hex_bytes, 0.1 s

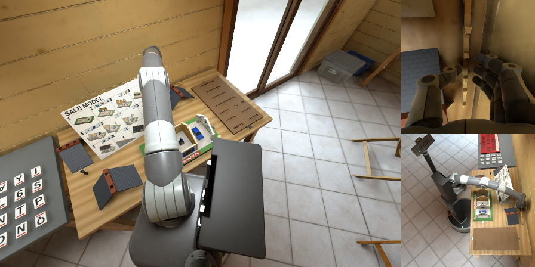R -293 770 886, -11 98 16, -54 -19 82, 24, tips 0 -25 176, 30 23 178, 0 22 178, -30 23 178. Base. Head -80 57. Camera 811, 0 83 55, 100 0 0

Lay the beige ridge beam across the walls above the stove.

7FD7EE86D800800800D75800800800800800800800800800800800800800800800800800
